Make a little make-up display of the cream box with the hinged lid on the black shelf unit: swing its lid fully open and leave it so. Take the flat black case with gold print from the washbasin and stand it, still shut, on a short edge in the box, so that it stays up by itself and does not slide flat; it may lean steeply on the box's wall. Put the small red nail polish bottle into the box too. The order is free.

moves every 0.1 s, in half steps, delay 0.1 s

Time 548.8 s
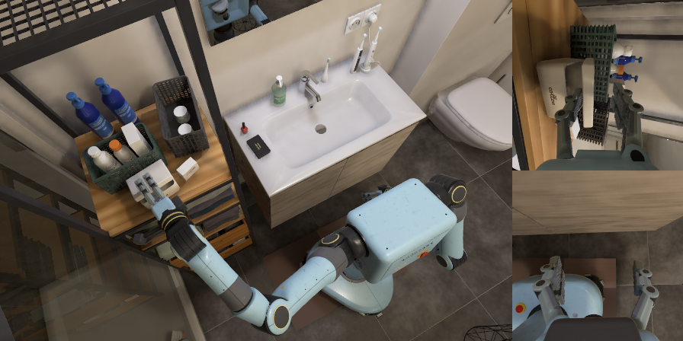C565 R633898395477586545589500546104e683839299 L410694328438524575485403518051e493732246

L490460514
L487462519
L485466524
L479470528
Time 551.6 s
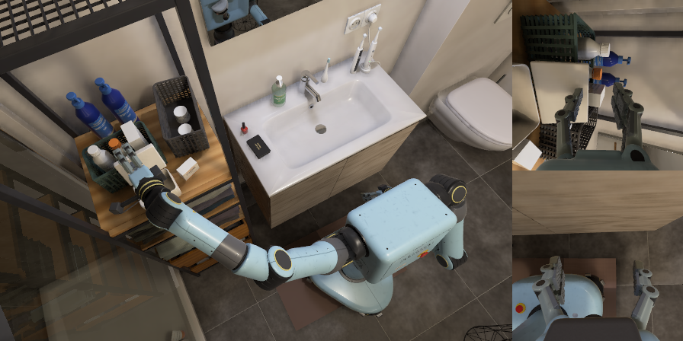C565 R633898395477586545589500546104e683839299 L400681344438524575485403518051e495712273

L526488469
L526488469
L520492477
L512496486
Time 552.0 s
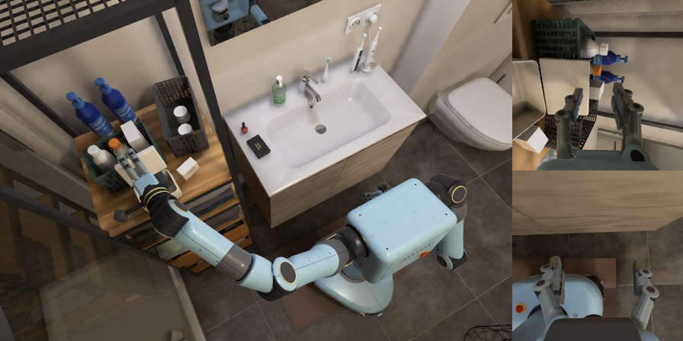C565 R633898395476586545589500546104e683839299 L404679338438523575486403518051e498712266

hold
hold
L500500500
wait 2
R500496500 L502494499
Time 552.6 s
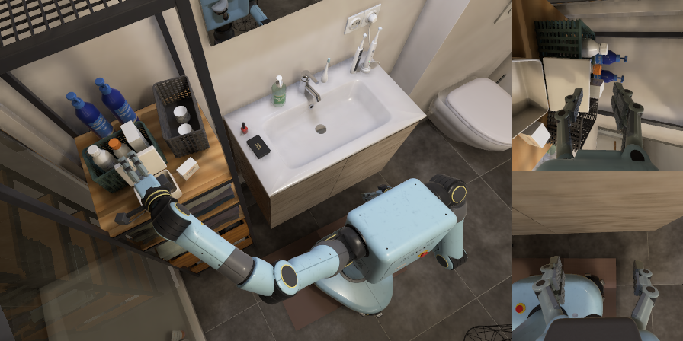C565 R633898395477586545589500546104e683839299 L405679337438523575485403518051e498712265

R500488500e502492499 L501486497e503488501
R500480500e502484499 L503478497e502478499
R499472503503500501500e502476499 L503470495e503470497
R501466502e502470499 L501466497e501464497
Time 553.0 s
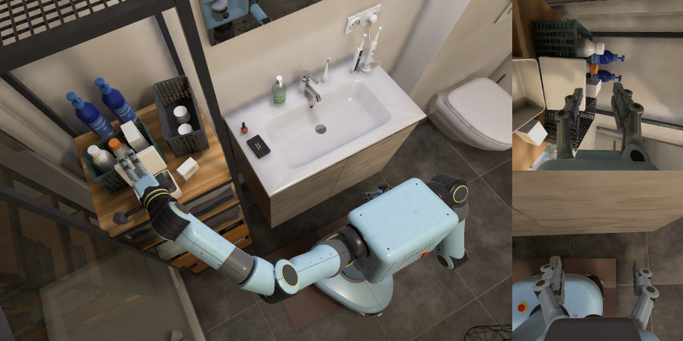C565 R633895396476586545589500546104e683838299 L405676336438523575485403518051e498710265

R500458500e502466499 L500458500e502456499
R500452500e500464500 L502450499e503452503
R500446500e500464500 L502446499e503450510
R500450500e500464500 L500450500e502452508
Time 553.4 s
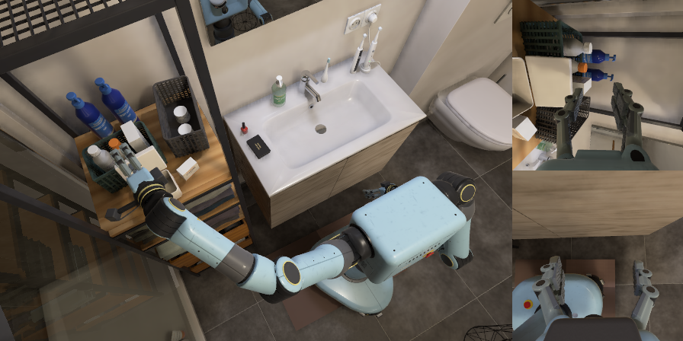C565 R633884396476586546589500546104e683829299 L406664336438523575485403518051e499698266

R500454500e500464500 L500454500e501454504
R500458500e501464502 L499456498e502456499
R500458500e501464502 L500456500e502456499
R500458500e500464500 L500456500e502456499
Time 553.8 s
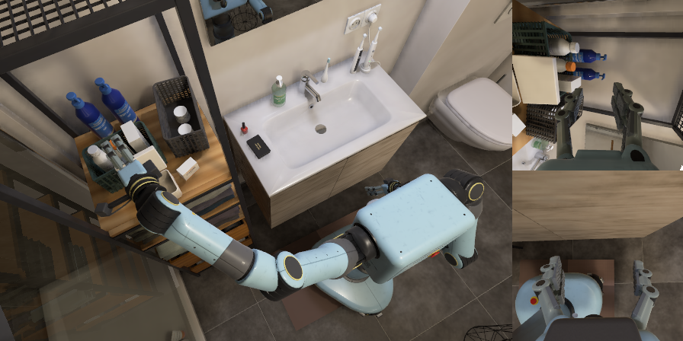C565 R633876396476586546589500546104e683823299 L406656336438523575485403518051e500691267

R500458500e500464500 L500458500e501458497
R500458500e500464500 L500458500e502458499
R500458500e500464500 L500458500e502458499
R500460500e500464500 L501460502e501458497
